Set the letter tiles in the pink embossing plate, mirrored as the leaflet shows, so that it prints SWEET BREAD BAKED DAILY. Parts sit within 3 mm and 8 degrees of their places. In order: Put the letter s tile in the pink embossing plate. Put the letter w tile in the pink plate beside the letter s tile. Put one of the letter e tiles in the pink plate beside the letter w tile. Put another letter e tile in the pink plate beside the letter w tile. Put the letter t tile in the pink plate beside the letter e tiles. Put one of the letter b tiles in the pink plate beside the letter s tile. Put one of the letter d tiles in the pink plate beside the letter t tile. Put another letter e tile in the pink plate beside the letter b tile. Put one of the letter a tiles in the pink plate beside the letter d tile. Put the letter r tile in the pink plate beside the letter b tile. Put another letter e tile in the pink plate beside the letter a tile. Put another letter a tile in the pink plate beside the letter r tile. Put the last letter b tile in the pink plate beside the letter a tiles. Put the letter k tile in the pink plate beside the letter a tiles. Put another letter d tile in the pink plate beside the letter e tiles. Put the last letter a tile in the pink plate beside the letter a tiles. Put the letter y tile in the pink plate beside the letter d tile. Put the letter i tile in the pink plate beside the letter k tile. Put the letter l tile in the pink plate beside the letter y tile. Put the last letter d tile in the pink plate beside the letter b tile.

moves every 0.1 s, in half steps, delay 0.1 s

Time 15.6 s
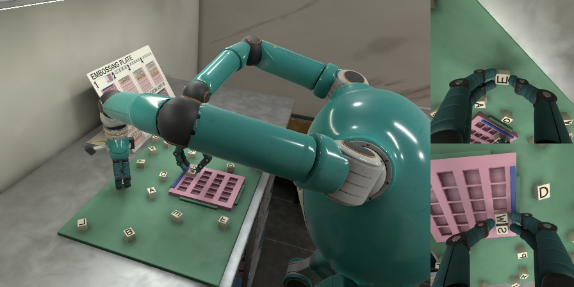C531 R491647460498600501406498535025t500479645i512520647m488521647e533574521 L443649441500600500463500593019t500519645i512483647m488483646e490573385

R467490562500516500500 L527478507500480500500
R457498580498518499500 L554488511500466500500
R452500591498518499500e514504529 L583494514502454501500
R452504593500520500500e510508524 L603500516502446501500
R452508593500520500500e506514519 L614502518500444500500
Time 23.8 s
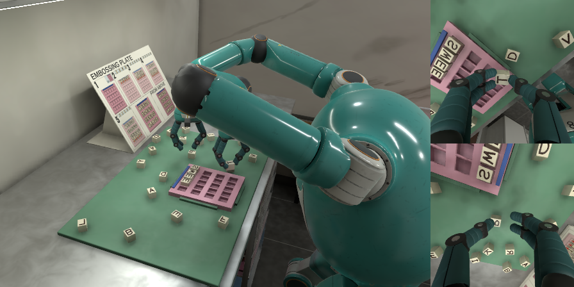C531 R485644491499600499401499487026t500478645i512522647m488521646e543576538 L516644459500600501596500526019t500519646i512483647m488482647e494562391

R488500611503464500500 L418500453497542500500e488512433
R490506615503464500500 L417502452498542499500e493510437
R490508612500464500500 L419504456500542500500e494514442
R489512610501464498500 L422506455499542502500
R490510595503464500500 L431504459499540502500
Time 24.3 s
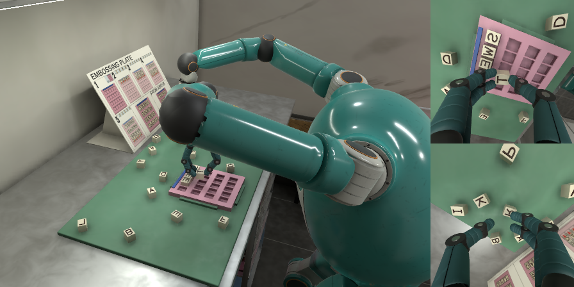C531 R482645518500600499409499458027t500478645i512522647m488521646e550578547 L496645448500600501600500492019t500519646i512483647m488482647e492566377

R492510575502470501500 L447504468499536502500
R495510550500478500500 L465504480499528502500
R497506525500488500500 L481502492
L494502498500504500500
R500500500
